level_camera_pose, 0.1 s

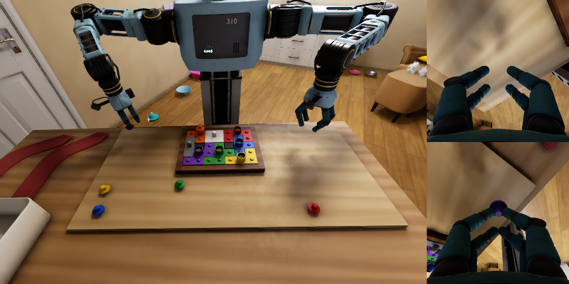R -335 438 616, 12 99 8, -53 0 85, 10, tips 19 -12 131, 19 14 131, -19 9 129, -19 -7 129. L 314 404 526, 3 100 3, -73 0 68, 28, tips 19 22 131, 19 -22 131, -19 -22 131, -19 22 131. Base. Camera 522, -3 67 74, 100 4 0
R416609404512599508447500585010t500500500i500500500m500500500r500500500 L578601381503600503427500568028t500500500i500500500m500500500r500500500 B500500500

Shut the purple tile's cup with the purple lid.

R425602400512599508447500585000t500504499i500494498r500501500 Lt500501500
